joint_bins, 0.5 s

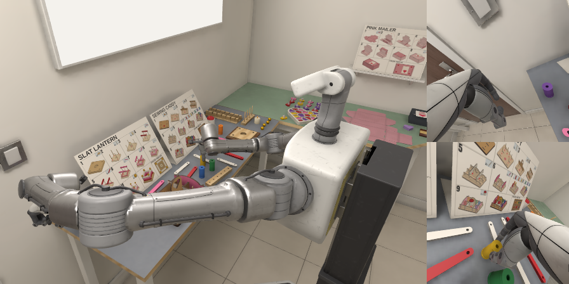R joints 42 30 -48 99 14 -105 92, 678 -202 860, 0 -1 -100, 74 -67 0, 11, tips 15 31 134, 16 70 135, 7 47 76, -11 43 68. L joints 81 81 -98 72 -96 41 -137, 703 549 972, 0 0 -100, -90 -43 0, 6, tips 17 -34 123, 18 -67 124, 7 -47 80, -11 -43 71. Torso joints 727. Base. Camera -120 757 1720, 52 -68 -52, -79 -61 2

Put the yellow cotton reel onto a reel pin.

136 129 138 139 134 111 122 0 128 128 128 128 128 128 128 128 124 128 129 123 128 128 128 128 128 128 128 15 128 128 128 128 128 128 128 128 128 128 128 128 128 128 128 128
